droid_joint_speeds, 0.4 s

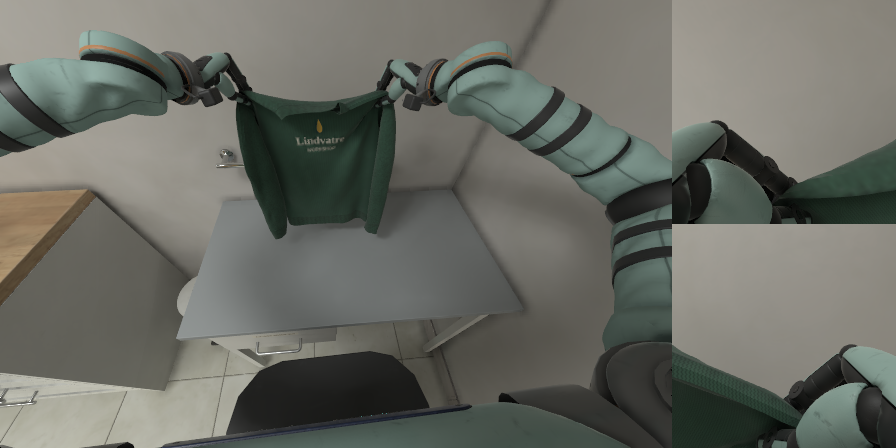R joints 66 64 -41 109 64 -55 72, 574 -145 687, 47 40 -79, 80 17 57, 0, tips 12 33 105, 18 39 105, 2 39 106. L joints 87 69 -66 109 59 -48 87, 574 116 702, 47 -39 -79, -81 17 -56, 0, tips 12 -31 105, 18 -41 105, 3 -38 105. Torso joints 364. Base. Head -6 49. Camera 85 -8 881, 64 -7 -77, -10 -99 0

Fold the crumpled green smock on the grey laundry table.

[0.28, -0.10, -0.14, -0.07, 0.08, -0.67, 0.41, 1.00, 0.000, 0.000, 0.000, 0.000, 0.000, 0.000, 0.000, 0.000, 0.000, 0.18, -0.21, -0.11, -0.09, 0.17, -0.65, 0.32, 1.00, 0.000, 0.000, 0.000, 0.000, 0.000, 0.000, 0.000, 0.000, 0.000, 0.000, 0.000, 0.000, 0.000, 0.00, 0.00]
